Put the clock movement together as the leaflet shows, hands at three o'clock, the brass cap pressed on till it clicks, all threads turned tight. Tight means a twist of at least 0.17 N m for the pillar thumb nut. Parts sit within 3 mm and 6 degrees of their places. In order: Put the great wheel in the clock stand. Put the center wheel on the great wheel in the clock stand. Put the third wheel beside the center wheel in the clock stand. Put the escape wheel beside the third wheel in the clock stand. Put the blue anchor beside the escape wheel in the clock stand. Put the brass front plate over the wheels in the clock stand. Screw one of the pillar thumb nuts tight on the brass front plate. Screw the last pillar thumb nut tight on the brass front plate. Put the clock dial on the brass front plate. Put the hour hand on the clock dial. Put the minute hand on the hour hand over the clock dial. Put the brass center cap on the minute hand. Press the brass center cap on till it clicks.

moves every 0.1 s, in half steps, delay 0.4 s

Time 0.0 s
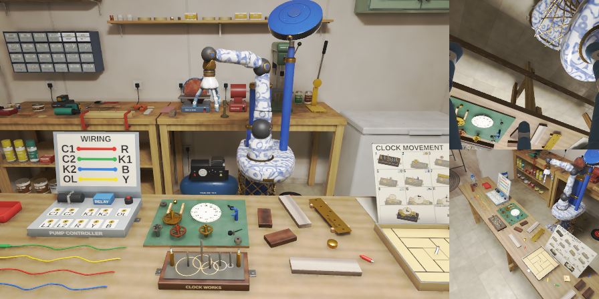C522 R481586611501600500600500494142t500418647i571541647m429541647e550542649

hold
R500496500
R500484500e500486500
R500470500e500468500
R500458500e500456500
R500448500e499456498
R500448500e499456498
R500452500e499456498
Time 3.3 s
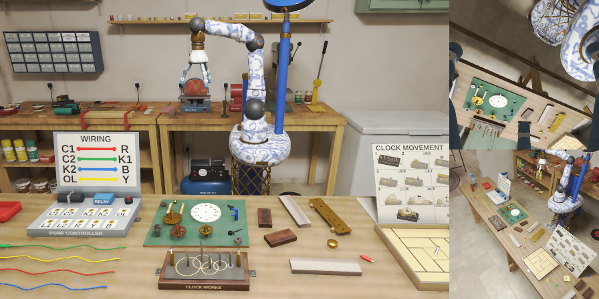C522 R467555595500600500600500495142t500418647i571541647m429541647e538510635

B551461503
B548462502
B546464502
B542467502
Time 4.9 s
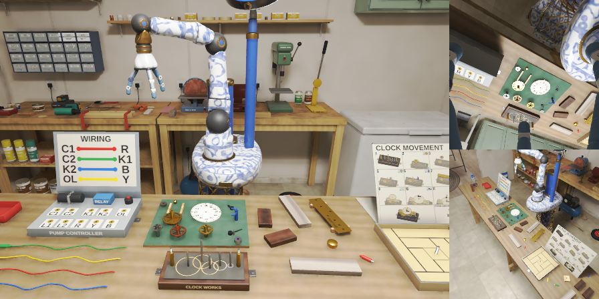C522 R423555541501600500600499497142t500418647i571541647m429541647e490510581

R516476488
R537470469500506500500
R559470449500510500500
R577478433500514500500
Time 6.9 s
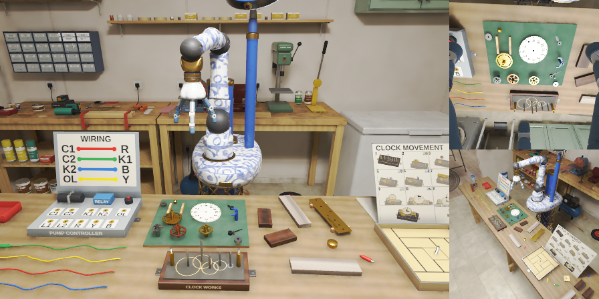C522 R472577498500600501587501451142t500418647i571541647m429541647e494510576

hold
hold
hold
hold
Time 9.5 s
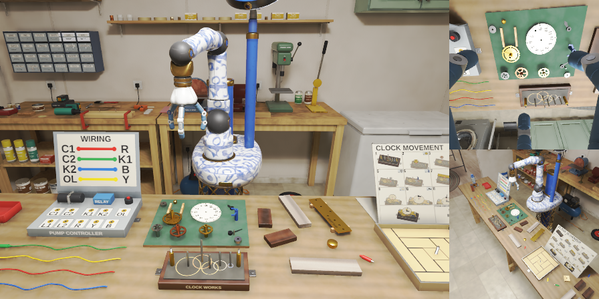C522 R463578486500600500580500441106t500436647i552530647m448530647e490509562

R479566473498522501500t500508500i490494494m510494494
R484572479498524501500t500508500i490494490m510494490
R487574483498524501500t500509500i489494488m511494488
R490574487498524501500t500511493i490494491m510494491
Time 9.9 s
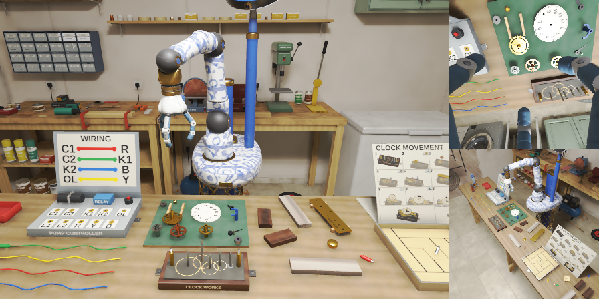C522 R456584477501600501573500432086t500444647i542524647m458524647e488510552

R493574491500522500500t500512489i491495495m509495495
R494574492500522500500t500512487i492495498m508495498
R494576492498522501500t500511492i495497500m505497500
R496578495498522501500t500508496i497498500m503498500
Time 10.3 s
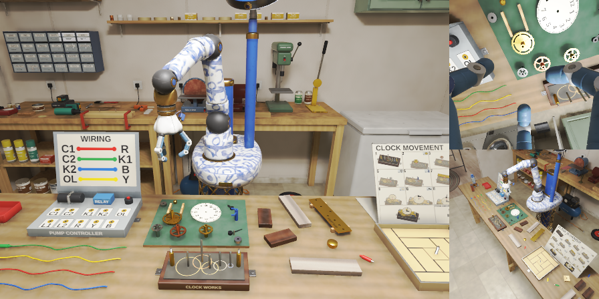C522 R453599473500600500560500420058t500455647i528516636m472516636e486512544

R496578495500520500500t500507499
R498578497500518500500t500507500
R498576497498516501500t500500499i497498498m503498498
R499566498498514501500t500502500i499500500m501500500
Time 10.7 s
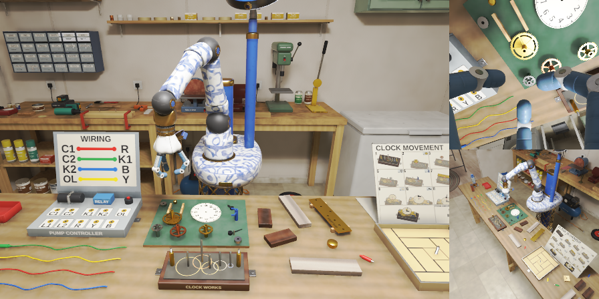C522 R452617472500600500545500411034t500471633i520511633m480511633e483515535

R500558500499512498500t500501499i498499499m502499499
R500544500499508498500t500504498i496498498m504498498
R500534500498504501500t500501500i501500500m499500500
R500524500498502501500t500501501i502501501m498501501
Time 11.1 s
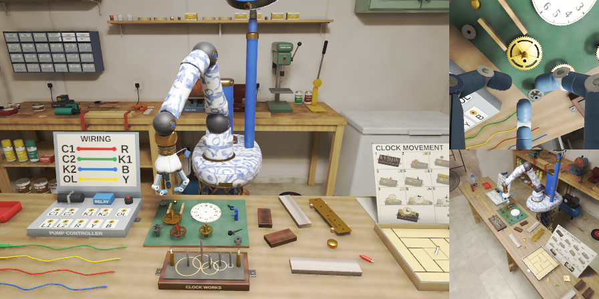C522 R451633471500600501533501406028t500475632i518510632m482510632e481519526

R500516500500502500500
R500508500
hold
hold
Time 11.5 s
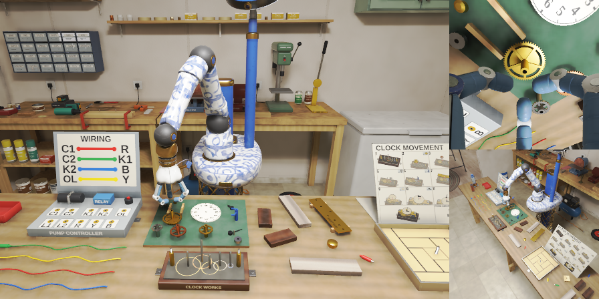C522 R451641471500600500529500404026t500478632i518510632m482510632e480522522

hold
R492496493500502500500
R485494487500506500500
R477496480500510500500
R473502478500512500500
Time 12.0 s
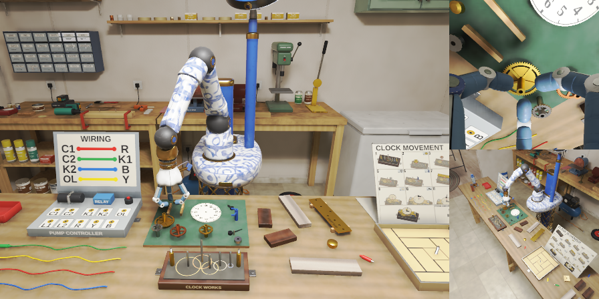C522 R451642471500600500529500404027t500478633i519511632m481511632e479522521

R478510484500510500500
R487514490
R495510496
hold
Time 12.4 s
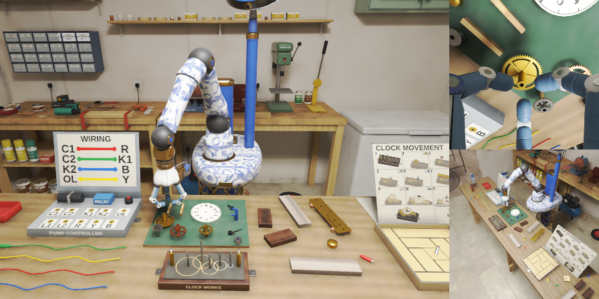C522 R449641468500600500525500403027t500478633i519511632m481511632e478523520

hold
hold
R500512500500502500500
R500526500
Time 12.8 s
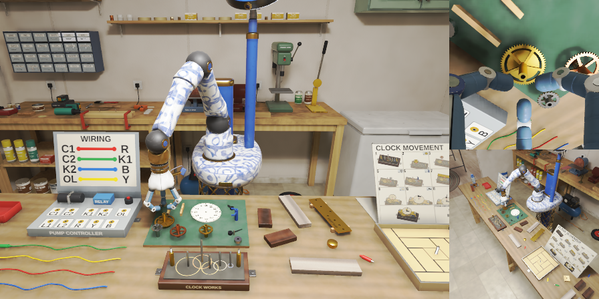C522 R445644466500600500521500402028t500478633i519511632m481511632e477526517

R500536500
R500538500
R500530500
R500520500
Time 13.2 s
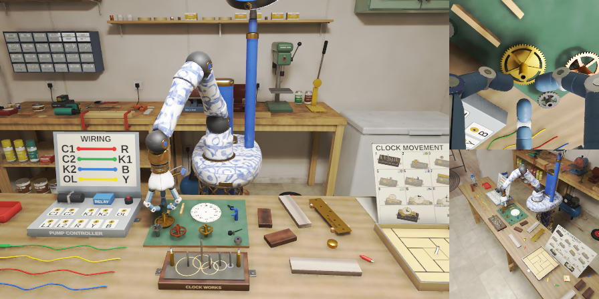C522 R445644466500600500520500402028t500478633i519511632m481511632e476526516

hold
hold
hold
Rt500505500i496498500m504498500
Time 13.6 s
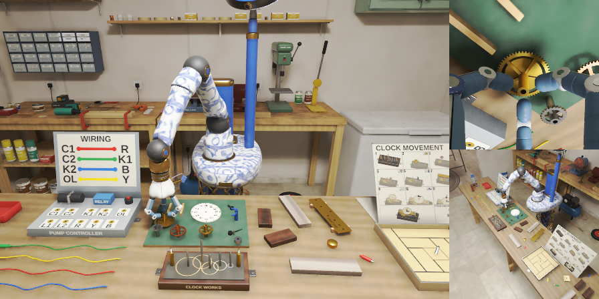C522 R445652466500600500520500402028t500478633i519511632m481511632e475530512

R500500500
Rt500505500i496498500m504498500
Rt500504500i496498500m504498500
Rt500504500i496498500m504498500
Rt500504500i496497500m504497500
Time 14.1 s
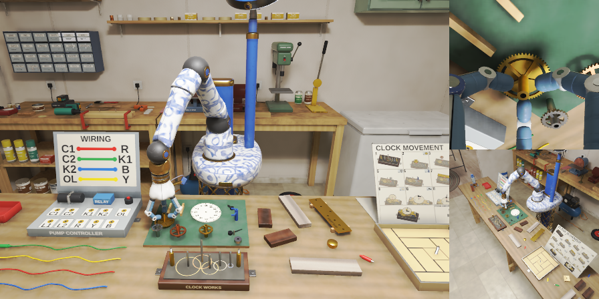C522 R445653466500600500520500402024t500481633i517510633m482510633e474530512

Rt500504500i496497500m504497500
Rt500499500i496497500m500499500
Ri495498500m499500500
Rt500502498i498499498m503498498
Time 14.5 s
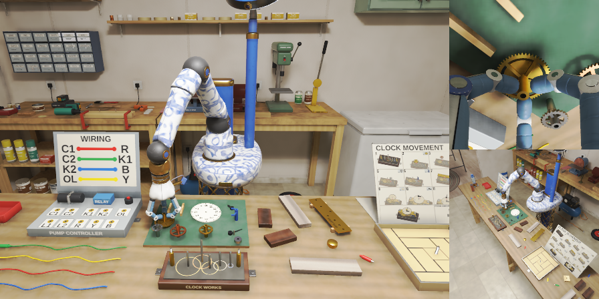C522 R445653466500600500520500402015t500485633i513508633m486508633e474530512

Rt500506497i497499497m506497496
Rt500505497i498499497
R500496500t500504498
R500488500i497498497
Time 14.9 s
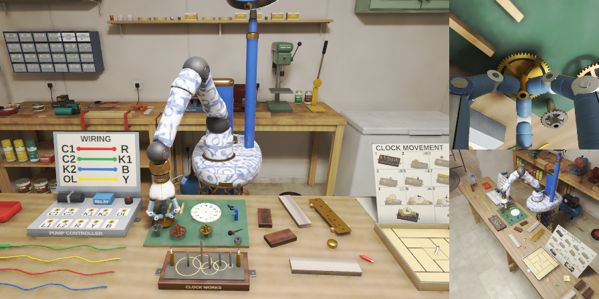C522 R445653466500600500520500402010t500486633i509505633m487507633e474530512

R500472500m505496497
R500456500
R500450500
R500456500i496498498
